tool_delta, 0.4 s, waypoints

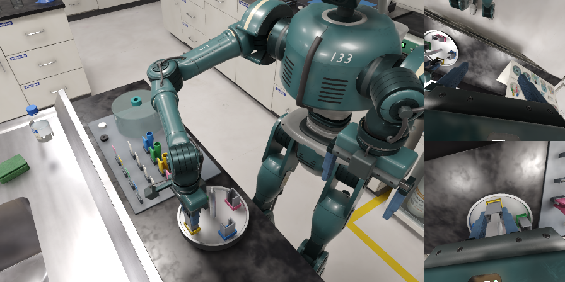R -76 713 498, 0 100 0, -56 0 83, 33. L 248 473 374, 0 100 0, 68 0 -73, 110. Base. Camera 797, -2 67 74, 100 3 0

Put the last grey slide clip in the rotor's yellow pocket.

R499502508500500500467 L500500501 B500500500
